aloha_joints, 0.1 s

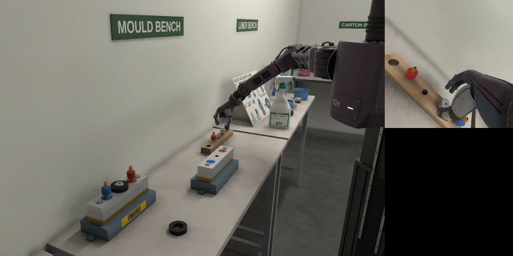R joints 85 103 -125 75 100 -15 5, 270 -651 96, -1 1 -100, 83 -56 -1, 40, tips 13 13 104, 20 66 105, 5 66 105, -8 33 56, -18 33 50. Torso joints 755. Base. Camera 703 755 559, -19 -93 -32, -98 19 0
[1.486, 1.794, -2.187, 1.310, 1.744, -0.270, 0.083, 0.50, 0.013, 0.013, 0.104, 0.020, 0.066, 0.105, 0.005, 0.066, 0.105, -0.008, 0.033, 0.056, -0.018, 0.033, 0.050, 0.755, 0.000, 0.000, 0.000]

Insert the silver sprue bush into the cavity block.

[1.674, 1.759, -2.404, 1.166, 2.115, -0.265, -0.298, 0.50, 0.013, 0.013, 0.105, 0.020, 0.066, 0.105, 0.005, 0.066, 0.105, -0.008, 0.033, 0.056, -0.018, 0.033, 0.049, 0.756, 0.000, 0.000, 0.000]
